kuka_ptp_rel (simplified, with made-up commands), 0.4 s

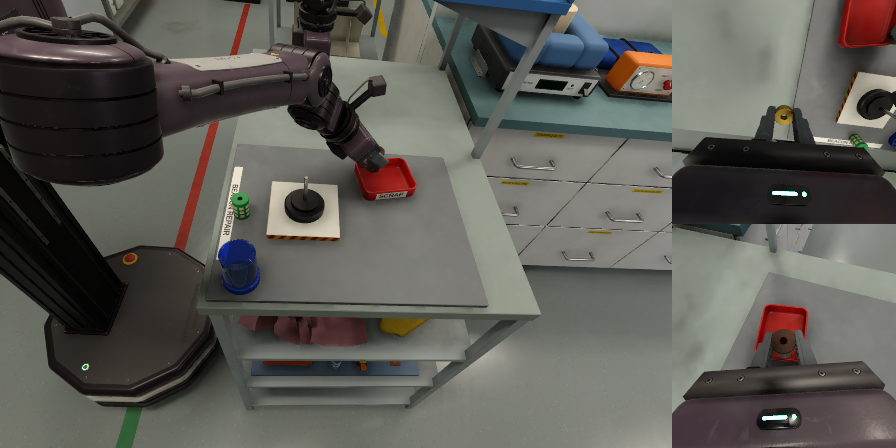R joints 95 15 -112 81 -35 -22 -53, 664 48 961, 64 30 -71, 43 -90 1, 29. L joints 117 35 -122 93 -73 21 150, 527 202 1006, 0 0 -100, 9 -100 0, 24. Torso joints 747. Base. Camera 530 -503 1436, 9 61 -79, 99 0 11

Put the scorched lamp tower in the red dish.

R: PTP_REL {A1 -4.16, A2 -7.93, A3 -0.61, A4 -14.93, A5 2.76, A6 4.87, A7 -3.77}
R: GRIP(23.7)
L: PTP_REL {A1 0.06, A2 0.05, A3 0.05, A4 0.18, A5 -0.03, A6 -0.05, A7 0.13}
L: GRIP(13.0)
